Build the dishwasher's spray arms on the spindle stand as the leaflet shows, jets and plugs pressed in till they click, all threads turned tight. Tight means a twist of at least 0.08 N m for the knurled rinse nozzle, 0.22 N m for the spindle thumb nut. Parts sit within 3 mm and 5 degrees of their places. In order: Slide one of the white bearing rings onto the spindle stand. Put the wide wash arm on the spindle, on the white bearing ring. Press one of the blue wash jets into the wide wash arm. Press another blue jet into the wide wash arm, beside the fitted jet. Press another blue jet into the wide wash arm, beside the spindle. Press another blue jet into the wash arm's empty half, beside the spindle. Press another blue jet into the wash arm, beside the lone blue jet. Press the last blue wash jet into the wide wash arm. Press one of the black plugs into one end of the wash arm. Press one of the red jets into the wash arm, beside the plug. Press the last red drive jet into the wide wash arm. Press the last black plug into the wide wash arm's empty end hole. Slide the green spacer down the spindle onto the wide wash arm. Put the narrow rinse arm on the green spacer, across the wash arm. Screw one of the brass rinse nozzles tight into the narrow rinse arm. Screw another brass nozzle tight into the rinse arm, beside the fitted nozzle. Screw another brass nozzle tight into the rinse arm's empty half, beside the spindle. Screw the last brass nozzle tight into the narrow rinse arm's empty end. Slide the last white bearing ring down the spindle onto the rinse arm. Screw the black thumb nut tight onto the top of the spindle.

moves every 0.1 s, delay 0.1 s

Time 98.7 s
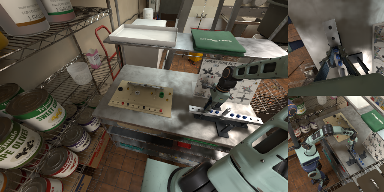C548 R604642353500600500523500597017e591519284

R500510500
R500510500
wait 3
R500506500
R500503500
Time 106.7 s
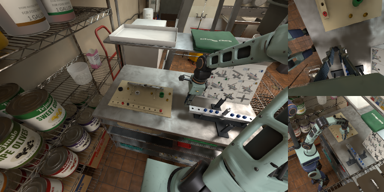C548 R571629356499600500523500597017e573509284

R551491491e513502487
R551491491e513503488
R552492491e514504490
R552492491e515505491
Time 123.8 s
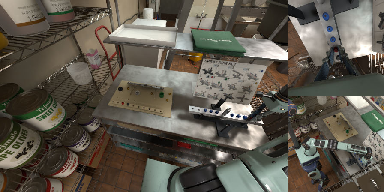C548 R671642337500600500524500597017e614543277

R500498500
hold
hold
R500499500500500500510
hold
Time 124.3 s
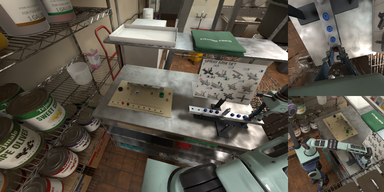C548 R671642337500600500524500597018e614542277

hold
hold
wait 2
R493488501500500500506e497493495
R485476503
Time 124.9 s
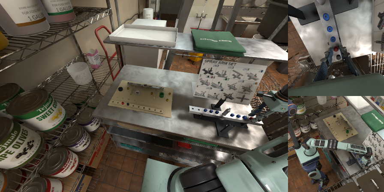C548 R671641337500600500524500597028e614542277

R471472505
R459477507
R452479509
R450481510
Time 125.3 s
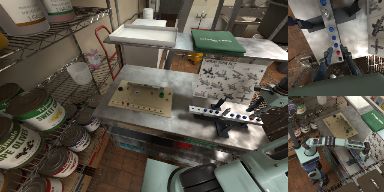C548 R659631339501600500524500597034e607531274

R449483510
R450486510
R449493510
R448499510
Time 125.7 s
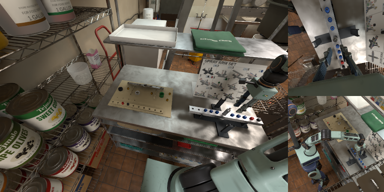C548 R637623344501600500524500597034e596519273

R448503510
R448505510e485491504
R448507510
R449507509
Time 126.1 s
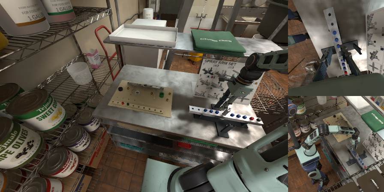C548 R614624348501600500524500597034e587513275

R448507510
R448506510
R448507510
R448507510
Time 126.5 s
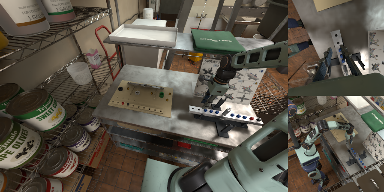C548 R591627353501600500524500597034e579510279

R449507510
R449506510
R448506510
R448507510
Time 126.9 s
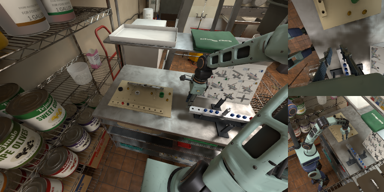C548 R568630357501600500524500597034e572509286

R448507510
R448507510
R449506510e488507520
R447506510
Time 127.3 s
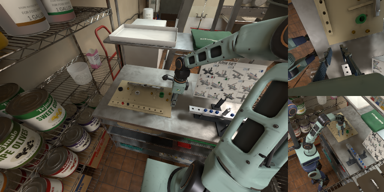C548 R545633362501600499524500597034e565511294

R449507510
R448507510
R448507510
R448506509
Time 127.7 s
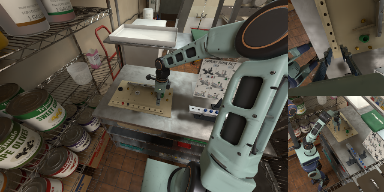C548 R522636366501600499524500597034e557515304

R449506510
R448506510501499501500
R449507510
R448507510
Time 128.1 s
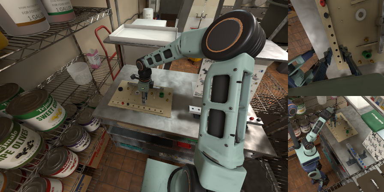C548 R499639371501600499523500597034e546521314

R449507510
R448506510
R449506509500500501500e470524516
R454506509e472523513
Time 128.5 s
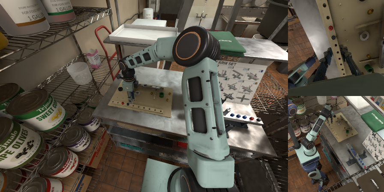C548 R476642375501600500523500597034e532530322

R465505507e477518508
R477503504
R489501502
hold
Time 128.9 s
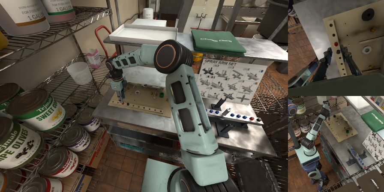C548 R460644378500600499523501597034e522539326

hold
hold
hold
R501508501
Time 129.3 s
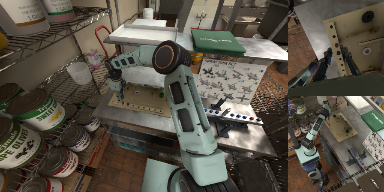C548 R460644378500600500523500597034e521539326

R501516502
R501521501
R501521500
R500517500
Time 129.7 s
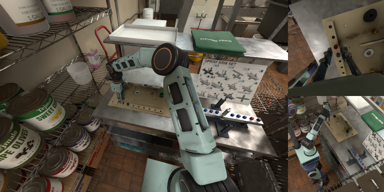C548 R460650379500600499523501597034e520542328

R500511500
R500505501
hold
R500500500
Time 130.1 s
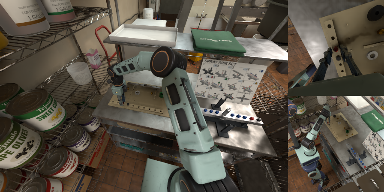C548 R460655379500600499523501597034e520544329

hold
R500500500500500500466
hold
hold
hold
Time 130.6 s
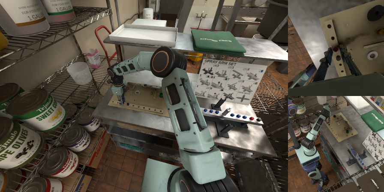C548 R460655379500600500523500597026e520544329

hold
hold
hold
hold
R501485500
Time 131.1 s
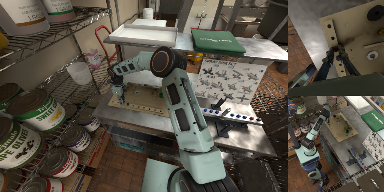C548 R460655379500600500523500597017e520544329

R504472499
R519474497
R536487494
R547494492
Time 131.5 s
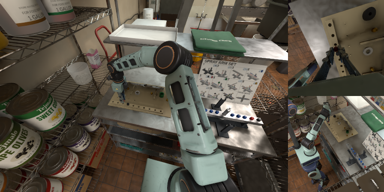C548 R464647379500600500523500597017e523538327

R551495491e536479489
R553496490e536481487
R554496491e533482485
R554496491e531483484
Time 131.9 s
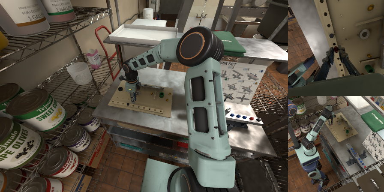C548 R485645375499600500523500597017e538528321

R553496490e530485483
R553496491500500499500e528486481
R553496491e526488481
R553496491
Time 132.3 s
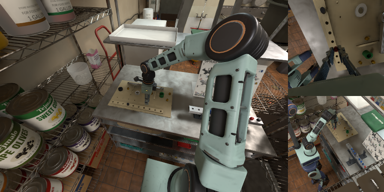C548 R509643370499600500523500597017e552521313

R553496491
R554496491
R554496490
R554496490
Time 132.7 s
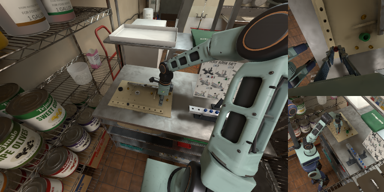C548 R533641366499600500523500597017e563516304

R553496491
R554496491
R554496491
R554496491
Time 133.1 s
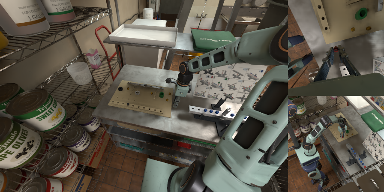C548 R556639362499600500523500597017e572514295

R553496491e520502484
R552496491e520503485
R549496492e517503487
R537497494e512503491
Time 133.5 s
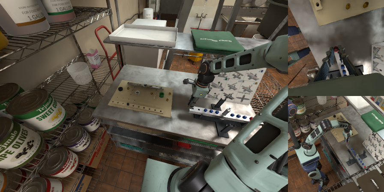C548 R580637358499600500523500597017e581514287

R523499496
R511499498
hold
hold
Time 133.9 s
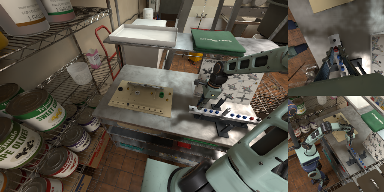C548 R591636356499600500523500597017e585515284

hold
hold
hold
hold
R505504500
